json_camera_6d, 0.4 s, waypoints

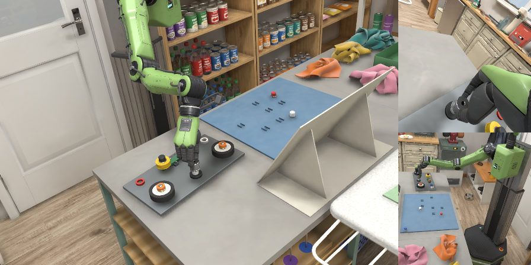R -16 87 1150, 12 84 54, -30 55 -78, 15, tips 14 25 125, 15 65 126, 7 45 70, -10 41 63. Base. Camera 760, -12 -83 -54
{"arm": {"position": [-0.016, 0.087, 1.150], "rotation": [0.946, 0.073, -0.317, -0.304, 0.545, -0.781], "gripper": 0.015, "thumb": [0.014, 0.025, 0.125], "index": [0.015, 0.065, 0.126], "middle": [0.007, 0.045, 0.070], "ring": [-0.010, 0.041, 0.063]}, "base": [0.000, 0.000, 0.000]}

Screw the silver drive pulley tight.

{"arm": {"position": [-0.016, 0.087, 1.149], "rotation": [0.945, 0.074, -0.318, -0.305, 0.546, -0.781], "gripper": 0.020, "thumb": [0.006, 0.023, 0.125], "index": [0.023, 0.068, 0.126], "middle": [0.007, 0.045, 0.069], "ring": [-0.010, 0.041, 0.063]}, "base": [0.000, 0.000, 0.000]}
